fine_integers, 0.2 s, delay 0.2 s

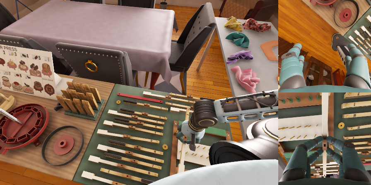R 230 -312 120, 0 0 -100, 66 75 0, 7, tips 19 -11 131, 19 12 131, -19 11 131, -19 -11 131. L 338 408 371, 0 0 -100, 0 -100 0, 112, tips 19 66 131, 19 -66 131, -19 -66 131, -19 66 131. Base. Camera 119 -30 730, 56 -25 -79, -41 -91 0
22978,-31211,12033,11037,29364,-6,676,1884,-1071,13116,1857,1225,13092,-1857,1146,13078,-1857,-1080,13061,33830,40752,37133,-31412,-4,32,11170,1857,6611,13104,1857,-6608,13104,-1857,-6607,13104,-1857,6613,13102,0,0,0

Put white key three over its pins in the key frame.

18538,-30669,10492,10068,29777,4,0,1884,-570,12916,1857,525,12792,-1857,545,12878,-1857,-480,12861,33872,40724,37124,-31408,-3,31,11170,1857,6611,13104,1857,-6608,13104,-1857,-6607,13104,-1857,6615,13101,-3,6,-2
